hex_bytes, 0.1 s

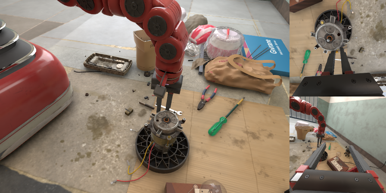R -110 183 0, 76 7 65, 65 -21 -73, 80. L 68 426 371, 0 100 0, -97 0 24, 15. Camera 572, 2 70 71, 100 -2 0

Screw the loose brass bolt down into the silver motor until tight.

8008008008008008000007FE80A80E7FE7FC590CE7
